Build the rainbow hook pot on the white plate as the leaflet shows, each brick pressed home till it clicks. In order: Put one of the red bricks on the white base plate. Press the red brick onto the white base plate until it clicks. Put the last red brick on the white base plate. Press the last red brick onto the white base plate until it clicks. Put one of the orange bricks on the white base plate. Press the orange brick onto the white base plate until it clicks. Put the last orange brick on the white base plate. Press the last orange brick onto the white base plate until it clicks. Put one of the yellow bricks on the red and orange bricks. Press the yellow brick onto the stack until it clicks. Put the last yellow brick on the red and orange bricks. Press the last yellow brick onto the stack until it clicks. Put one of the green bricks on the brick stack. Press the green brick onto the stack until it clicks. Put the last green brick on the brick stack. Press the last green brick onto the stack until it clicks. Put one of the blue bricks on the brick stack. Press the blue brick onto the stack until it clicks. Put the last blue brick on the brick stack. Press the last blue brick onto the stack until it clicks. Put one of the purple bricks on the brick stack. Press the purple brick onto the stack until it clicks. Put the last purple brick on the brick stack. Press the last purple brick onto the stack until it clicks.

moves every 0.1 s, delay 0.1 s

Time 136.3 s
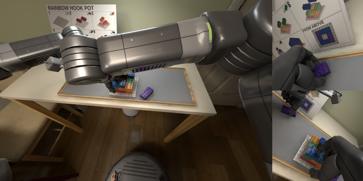C553 R475573312500600502514498599025t515520624i515577626m506543574r490540566l479540559e551519291 L439587363500600500533500406019t515477624i515430626m507456574r490459566l478461559e388536286 E506539

R505487497498498501500e507490496 Li500506500
R513486498499496501500i500496499 Lt500501500i500502499
R523490500500489500500i499495498 Lt501494499i501507498m500500499r500500499
R532497503500480500500 Lt501487497i501512496m500500497r500500497l501500497
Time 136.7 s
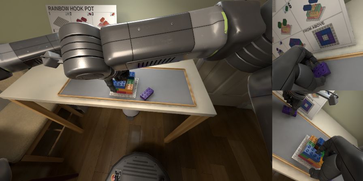C553 R478569311500600500510500599025t515520624i516577627m506543574r490540566l479540559e554517289 L439587363500600500533500406018t515477624i515433626m507456574r490459566l478461559e388536286 E506539

R537504505500472500500i500498499 L502494499500501501500t502483496i502514496
R539507504499468500500i500499500 L505482496500503501500t501484496m500500497r500500497
R538508503500467500500 L509472492500511500500t501484496i502515496m500500497r500500497l501499498
R537510503500467500500e560526485 L513470487500522500500m500500497l501499498
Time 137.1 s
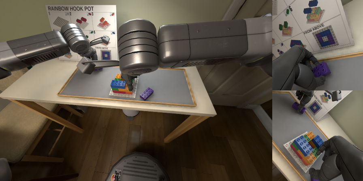C553 R491571313500600500474500596024t515520624i515574625m506543574r490540566l479540559e575522288 L440583362499600500530500405015t515475624i516434625m507456571r490460563l479461557e388535285 E506539

R536514503500468500500e555528482 L516474484500531500500m500500497r500500497l500500498
R535516504500468500500e548528480 L518480482500535500500m500500497r500500497l500500498
R531517503500473500500 L518483483500536499500
R526518503500482500500 L519485482500537499500m500500497r500499497l500499498
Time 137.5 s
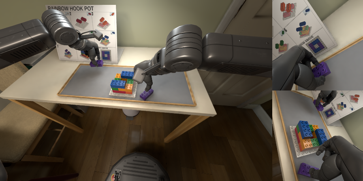C553 R505576315500600500436500577024t515520624i515574625m506543574r490540566l479540559e597532282 L446574356499600500490500400015t515475624i515434625m507456567r490460560l479460554e384533281 E506539

R517515501500492500500 L518486482500537500500
L518487481500536500500
R502502499 L519488481500536500500m500499498r500499498l500499499e501500501
L520489481500536500500
